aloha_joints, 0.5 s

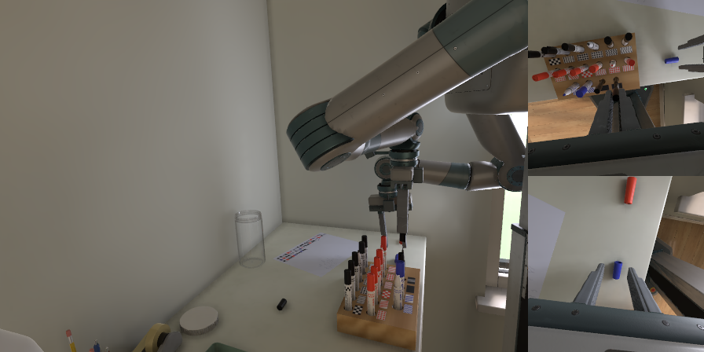R joints -30 -4 15 128 6 -104 97, 183 -292 58, -10 6 -99, -93 36 11, 46. L joints 62 -5 -113 124 55 -91 113, 223 -85 199, 0 0 -100, -37 -93 0, 13. Torso joints 922. Base. Camera 476 742 530, 12 -97 -21, -99 -11 -8
[1.075, -0.079, -1.976, 2.168, 0.963, -1.583, 1.972, 0.10, -0.532, -0.066, 0.265, 2.238, 0.113, -1.813, 1.697, 0.36, 0.922, 0.000, 0.000, 0.000]

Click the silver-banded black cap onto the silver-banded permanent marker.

[1.068, -0.076, -1.980, 2.160, 0.962, -1.574, 1.964, 0.00, -0.540, -0.069, 0.268, 2.237, 0.101, -1.816, 1.703, 0.36, 0.922, 0.000, 0.000, 0.000]
